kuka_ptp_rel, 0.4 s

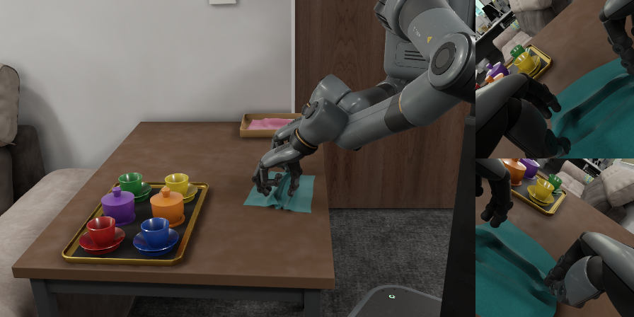R joints 24 5 -81 100 -7 -73 67, 332 218 36, -4 12 -99, 87 48 2, 0, tips 13 44 121, 23 47 124, 6 56 122, -14 43 56. L joints -63 58 -6 138 -15 -39 78, 274 351 40, 3 -5 -100, -95 -33 -2, 40, tips 17 -18 123, 26 -75 125, 6 -75 124, -13 -40 66. Torso joints 659. Base. Camera -338 1290 584, 57 -73 -38, -80 -60 -4

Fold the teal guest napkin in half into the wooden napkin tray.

L: PTP_REL {A1 2.24, A2 -1.51, A3 -2.36, A4 -2.61, A5 -1.41, A6 0.77, A7 -0.16}
